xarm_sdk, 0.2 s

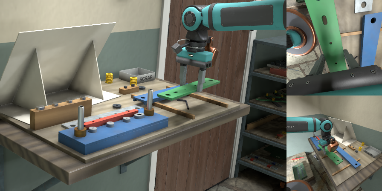R 496 169 105, 0 0 -100, 87 49 0, 56. Base. Camera -734 896 493, 87 -39 -29, -39 -92 7
arm.set_servo_cartesian([496.4, 168.8, 105.4, 179.8, 0.0, 119.4])
arm.set_gripper_position(432)
base.move(0.0, 0.0, 0.0)

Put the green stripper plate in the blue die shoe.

arm.set_servo_cartesian([484.7, 184.8, 130.2, 179.9, 0.0, 129.8])
arm.set_gripper_position(354)
base.move(0.0, -0.1, 0.0)
